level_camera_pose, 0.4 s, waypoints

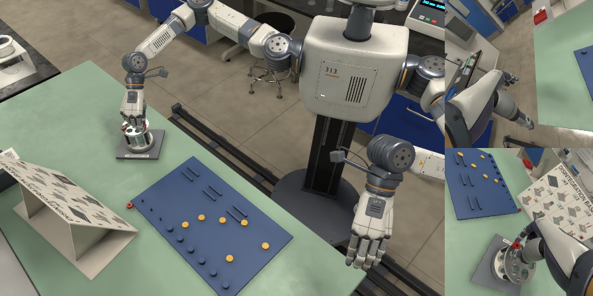R -332 883 922, -1 100 -1, -12 -1 -99, 5, tips 13 32 125, 17 60 126, 7 45 70, -10 41 62, -22 41 56. L 265 778 407, 0 100 0, 36 0 93, 96, tips 15 12 123, 21 -106 124, 4 -106 125, -13 -107 122, -28 -104 102. Base. Camera 1008, -4 74 67, 100 6 0
R417721481499600499488499401005t500500500i500500500m500500500r500500500l500500500 L566695352500600500536500593096t500500500i500500500m500500500r500500500l500500500 B500500500

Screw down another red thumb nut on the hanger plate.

R417721481500600500488500401011t503495499i497506499 L566694352
